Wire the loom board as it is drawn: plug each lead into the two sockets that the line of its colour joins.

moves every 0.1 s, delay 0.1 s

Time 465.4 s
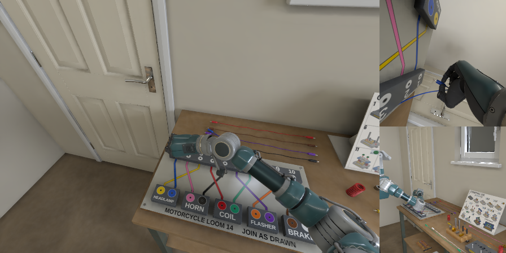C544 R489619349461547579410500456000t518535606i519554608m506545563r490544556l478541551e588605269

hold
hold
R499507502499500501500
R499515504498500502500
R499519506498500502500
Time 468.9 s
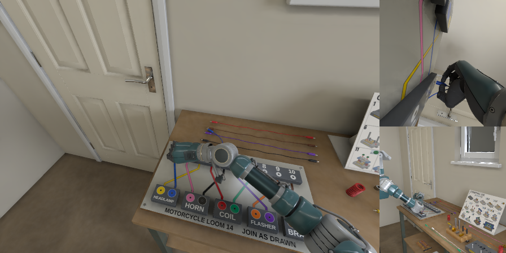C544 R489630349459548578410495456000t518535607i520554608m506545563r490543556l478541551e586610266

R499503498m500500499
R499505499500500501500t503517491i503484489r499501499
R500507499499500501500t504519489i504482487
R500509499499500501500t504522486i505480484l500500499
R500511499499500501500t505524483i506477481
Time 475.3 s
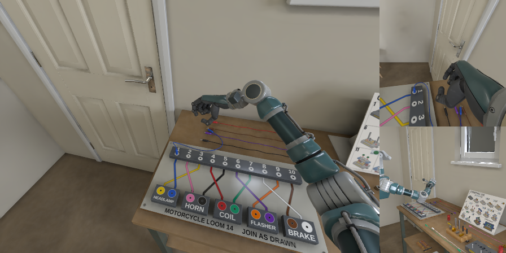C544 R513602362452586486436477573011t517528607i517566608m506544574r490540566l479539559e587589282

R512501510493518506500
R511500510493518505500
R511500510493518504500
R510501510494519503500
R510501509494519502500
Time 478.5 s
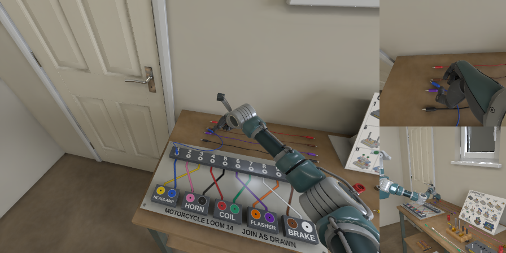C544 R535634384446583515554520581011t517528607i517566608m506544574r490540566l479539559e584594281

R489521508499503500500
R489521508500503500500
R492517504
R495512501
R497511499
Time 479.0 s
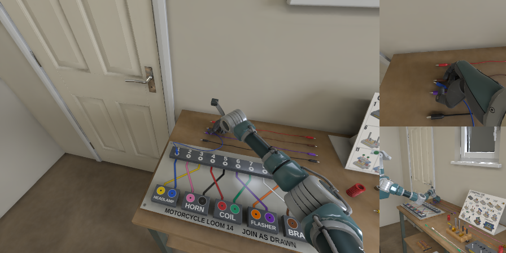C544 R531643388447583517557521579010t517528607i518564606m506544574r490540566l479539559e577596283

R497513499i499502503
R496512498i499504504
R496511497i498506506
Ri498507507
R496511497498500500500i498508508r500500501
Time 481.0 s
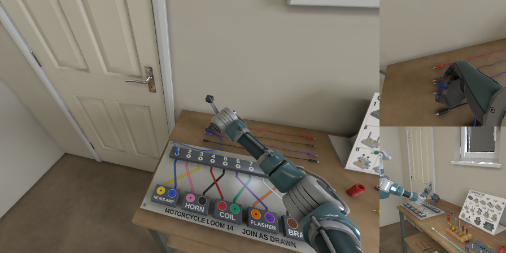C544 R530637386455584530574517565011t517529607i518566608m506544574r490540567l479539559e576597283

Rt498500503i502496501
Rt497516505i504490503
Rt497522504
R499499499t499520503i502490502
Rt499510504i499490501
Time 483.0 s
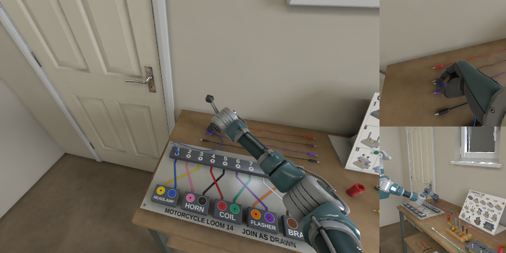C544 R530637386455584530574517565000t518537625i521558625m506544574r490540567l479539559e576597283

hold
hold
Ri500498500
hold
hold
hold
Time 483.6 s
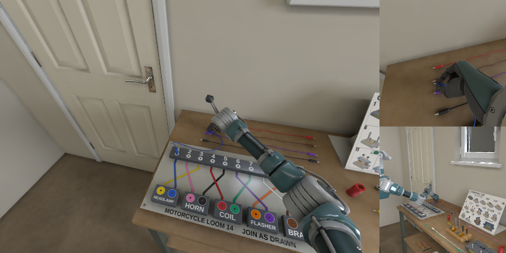C544 R530637386455584530574517565000t519537625i521557625m506544574r490540567l479539559e576597283

hold
hold
hold
hold
hold
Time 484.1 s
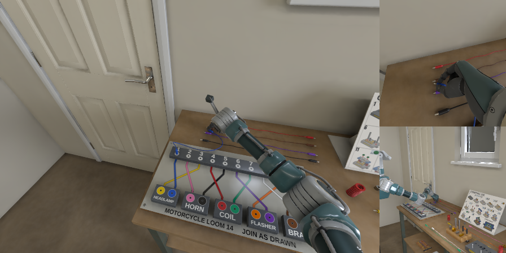C544 R530637386455584530574517565000t519537625i521556625m506544574r490540567l479539559e576597283

R499502499502500498500
R500504499504500495500
R501506498506501494500
R501505499506501494500
R501505499504500496500
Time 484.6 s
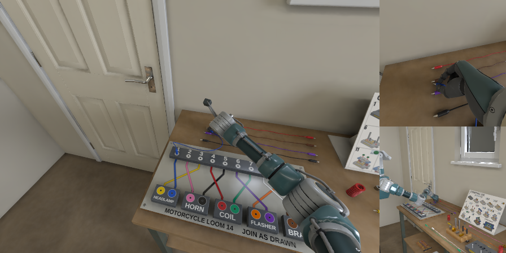C544 R531639386460585535575509565000t519537625i521556625m506544574r490540567l479539559e576598282

R500505499
R500506499501500499500
R499505499
R498503499
hold
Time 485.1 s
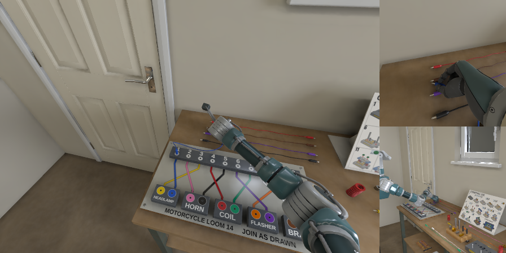C544 R531642386463585538575504565000t519537625i521556625m506544574r490540567l479539559e576600281

Ri500499500
Rt499501500i500498500
R499501499
Ri500497500
hold
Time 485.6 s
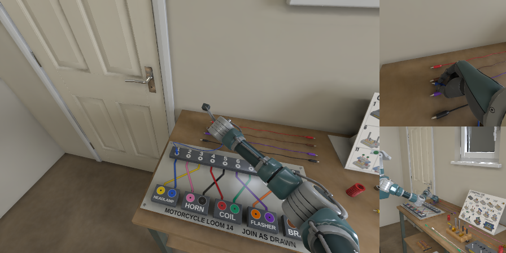C544 R531642386463585538576504565000t519537625i521556626m506544574r490540567l479539559e576600282

hold
R494501501500499500500
R489502502500498500500
R486502502
R486501502499498500500
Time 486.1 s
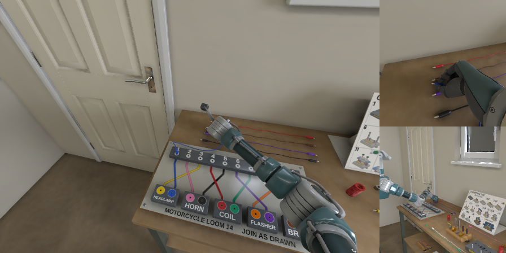C544 R529642387462585537574504567000t518537625i521556626m506544574r490540567l479539559e574600282

R486501502499498500500t501501500i500500499
R487501503500497500500i500504499e492496506
R487501502500497499500t501503499i499506500e493496506
R487501503500496499500i499503499e493496505
R485501503500494500500i499498499
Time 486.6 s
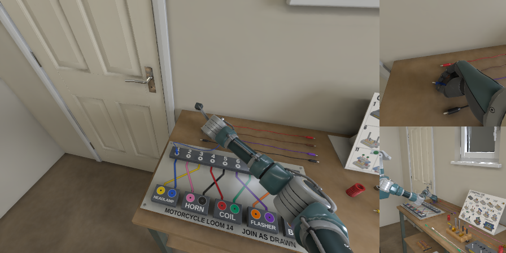C544 R523642389461585535572504570000t519539624i521560626m506544574r490540567l479539559e571599284

R485500503500492500500t499499500i500493499
R485500503500491500500t498498500i500493499
R485500504500492500500t498497500
R486500503500493500500t498497500
R487500502500493500500i499496499
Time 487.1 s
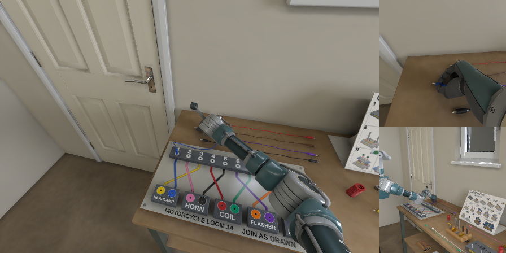C544 R516642391456585530562504579000t518536624i521556625m506544574r490540567l479539559e568597286

R492499501t499500501i500496499
R495497500t499502501i500496499
R498494500t500504500
R499491499t501507499
R500489499t502508498
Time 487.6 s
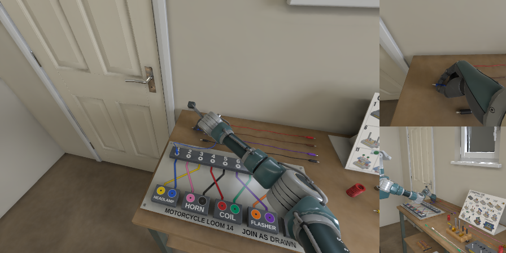C544 R513641391455585527558505582000t517537625i520552624m506544574r490540567l479539559e567596287

R499490499t502502500
R499492499t501498500
R499495499
hold
hold
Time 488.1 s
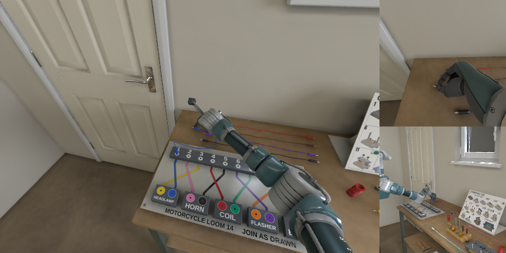C544 R514637391455585527558504581000t519538625i520552624m506544574r490540567l479539559e568595288

hold
R500499497501497499500t498480499i497524499
R503498495502494499500t498478493i495527485
R506497493502491499500t498481483i496522483
R508497492502490499500t498491483i498507486
R506497492502491499500t499498488i500496495e516496496
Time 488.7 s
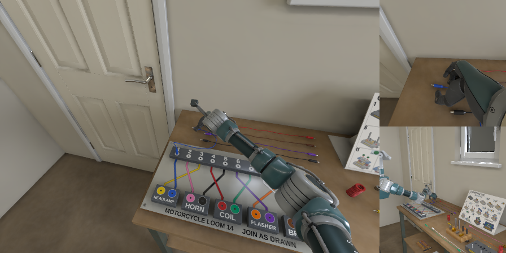C544 R515636389453585525550502587026t517519614i516576610m506544574r490540567l479539559e571595286

R504498494502493499500t500506495i501493499
R501498497t501511499i500495500
Rt501510500i500495500
Ri501495500
Rt500500499i501494498m500500499r500500498
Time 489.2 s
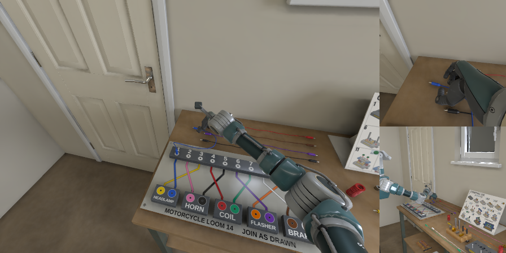C544 R517635387452585523543500590014t517527607i517569607m506544574r490540567l479539559e577594284

Rt500496500i500499500m500500501r500500499
Rt500501500i500500501m500500501
Rt500507498i501493498m500500499r500500499
Rt501518492i503483491m500500497r500500497l500500498
Rt500501500i500499500m499500500r500500501l500500501
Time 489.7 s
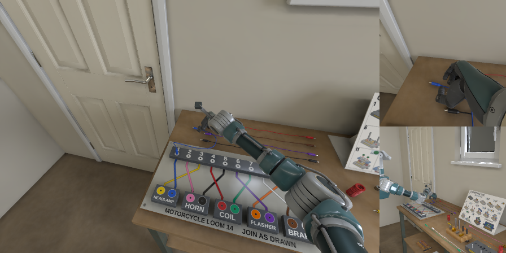C544 R517635387452585523543500590007t517530605i518562606m506544573r490540565l479539559e576594284

Rt500495502i498507503m500500502l500500501
R499500500i498511505m500500502r500500502
R496506503500499500500i499505502
R492512507500498500500
R490517509500497500500
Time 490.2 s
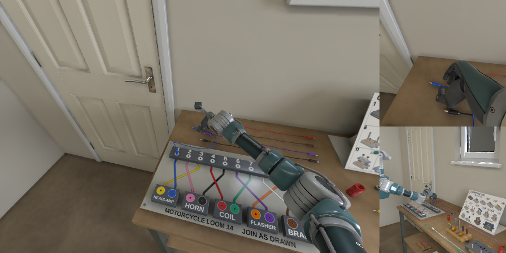C544 R516637388452585522542500591010t517529606i517565608m506544574r490540566l478539560e576594285

R490518509500497499500
R493515506
R496511503
R498509501
R499508500
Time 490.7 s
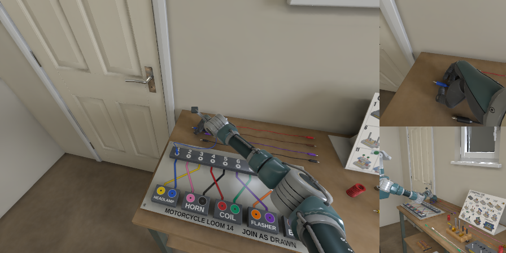C544 R513645392452585521539500592011t517529606i517565608m506544574r490540566l478539560e569596287

R499506499
Rr500501500
hold
hold
Rt500501501i500499500
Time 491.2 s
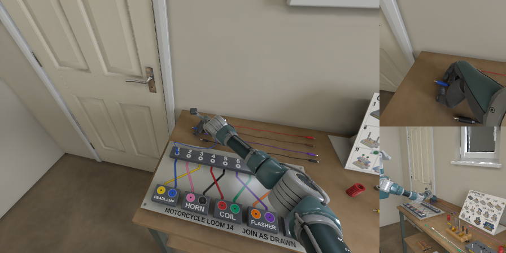C544 R513646392452585521539499592011t517529606i517565608m506544574r490540565l478539560e568596287

Rt500504501i501495500
hold
Rt499504500i500495500
Rt499503500i500495500
Ri500495500
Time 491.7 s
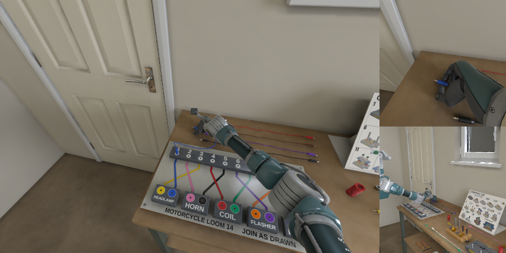C544 R513646392452585521539500592005t519532606i518560608m506543574r490540566l478539560e568596287

Rt499503500i501495500
Rt499503500i501495500
Rt499504500i501495500
Rt499502499i500497499
R500502499500500500500t500507496i501493496m500500497r500500498l501500498
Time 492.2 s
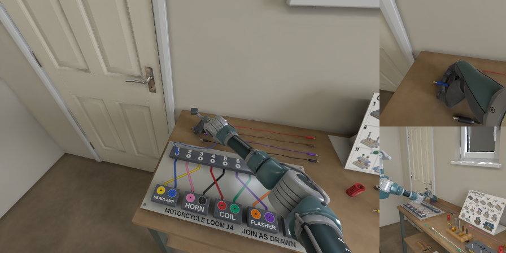C544 R513646392452585521539500592000t519534607i519555608m506543574r490540566l478539560e568596287

Rt500512494i502489493r500500497
R500502499m500500497l501500497
Rt500512494m500500497r500500497
Rm500500497r500500497l501500497
R499499499i502489493m500500497
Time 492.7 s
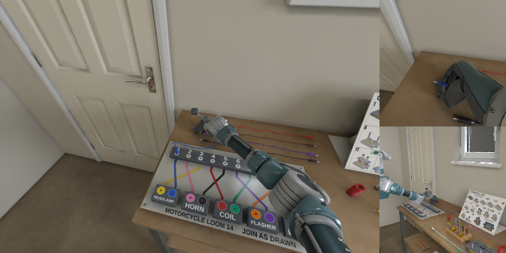C544 R513646392451585521539500592000t518535606i519554608m506544570r490540562l479539557e568596287

R499496499m500500497r500500497l500500498
R499490499m500500497l500500498
R499484499t500508496i500492496m500500497r500501497l500500498
R499481498t500506497i499494497m500500497l500501498
R499483498r500501498l500501498
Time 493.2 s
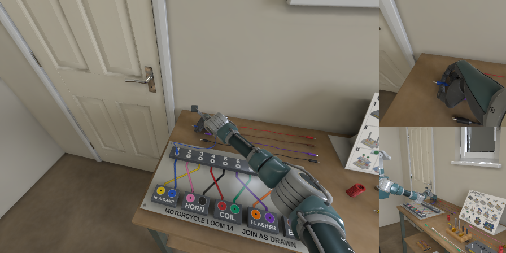C544 R513642392452585521539500592000t518535607i520554608m506544565r490540558l479540553e569595287

R499488499m500501498r500501498
Rl500501499
hold
Rr499502499l500501499
R499499499
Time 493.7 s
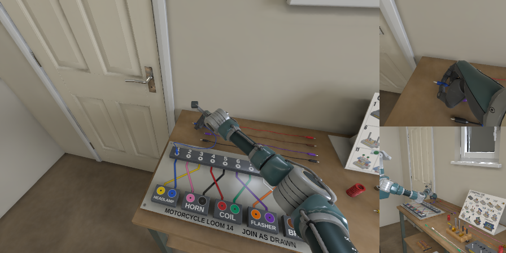C544 R513638392452585521539500592000t518535607i519554608m506545563r490541556l478541551e570594287

R498493498500497499500e503493503
R498484496501494496500e507488504
R498473495502490494500
R497465493502486492500
R496460492503484490500
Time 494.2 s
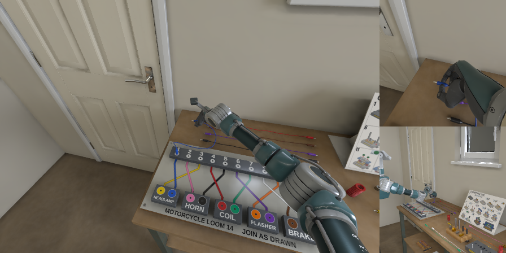C544 R513631391454587517530496595000t518535607i519554608m506545563r490543555l478542551e573590288

R495458492503483489500
R495457491504483490500
R496456491505483491500e510473505
R496455490505483491500e509472505
R496455491505483491500e507473504
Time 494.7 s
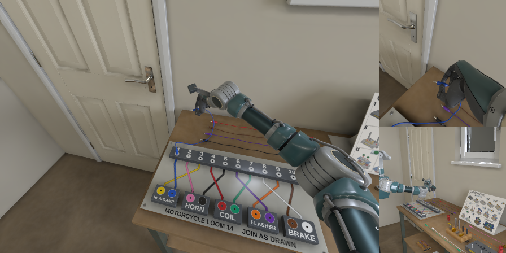C544 R512609387466593512499487599000t518535607i519554608m506545563r490543555l478542551e579578291

R494456489506483491500e505477503
R494458488507483491500e506478501
R492460485507483492500
R491462482507483492500
R489465479508483493500
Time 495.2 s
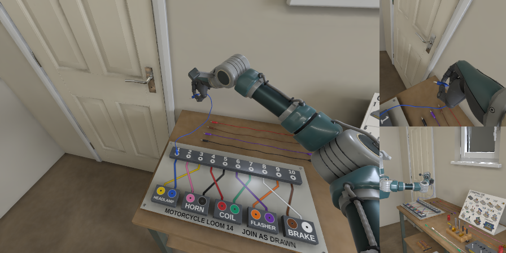C544 R510588381477596514467479592000t518535607i519554608m506545563r490543555l478542551e583566292

R488468477508483493500
R488472476508483493500
R487475475508482494500
R485479473508482494500
R484481471508483495500
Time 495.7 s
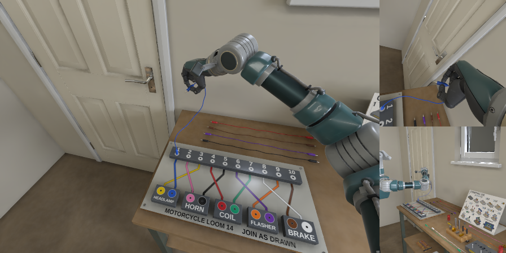C544 R504573370483596522438472573000t518535607i519554608m506545563r490543555l478542551e586560291

R483483468509483495500e506493497
R482484467509483495500e507494496
R481486465509483495500e505497497
R480489463509483496500e505499497
R480492463509482496500
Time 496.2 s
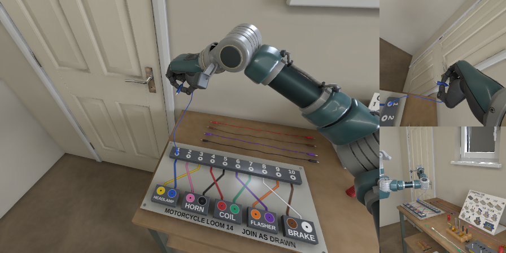C544 R496565354483593532417469546000t518535607i519554608m506545563r490543555l478542551e589557289

R482494463509482496500t499506497i501494496
R483497465509483496500i501493496
R485502466509483497500i501494496
R487506468509483497500
R490509470509483497500
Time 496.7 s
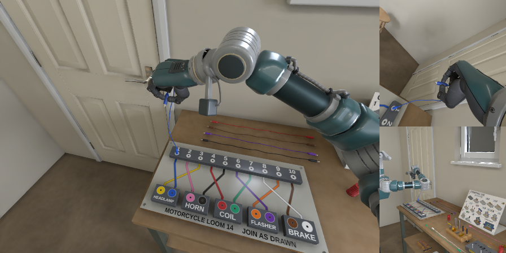C544 R488562337478588541406470513000t517535607i519554608m506545563r490543555l478542551e591557288

R492511474510483497500
R494513478510482498500
R495515481510482499500
R497517482510483499500
R498518483510483499500e506517492
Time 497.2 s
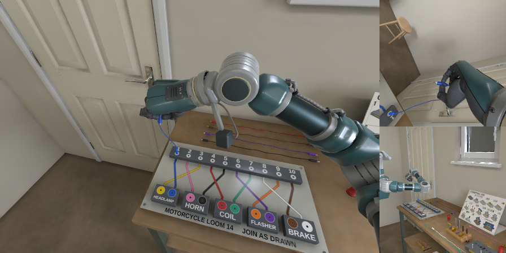C544 R484568325467581548406474478000t517535606i519554608m506545563r490543555l478542551e593564286

R499520484510483499500
R500522485511483500500
R501524486511483500500
R502524487511483501500
R503526488510483501500
